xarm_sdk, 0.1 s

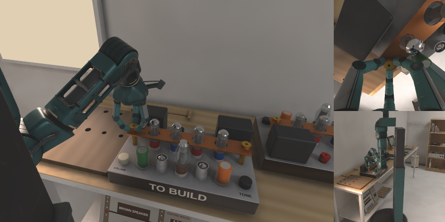R 255 -216 139, 0 0 -100, -96 29 -1, 21, tips 0 -20 152, 15 9 153, -16 9 153. Base. Camera -251 -203 497, 83 -19 -52, -21 -98 2
arm.set_servo_cartesian([255.5, -215.8, 138.9, -179.7, -0.1, -106.7])
arm.set_gripper_position(119)
arm.move_thumb(0.0, -19.7, 152.3)
arm.move_index(15.3, 8.9, 152.7)
arm.move_middle(-16.1, 9.3, 152.8)
base.move(0.0, 0.0, 0.0)

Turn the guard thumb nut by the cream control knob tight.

arm.set_servo_cartesian([255.6, -215.9, 138.7, -179.7, -0.1, -107.3])
arm.set_gripper_position(18)
arm.move_thumb(0.0, -0.7, 142.8)
arm.move_index(-6.4, -4.0, 137.9)
arm.move_middle(6.5, -4.2, 137.7)
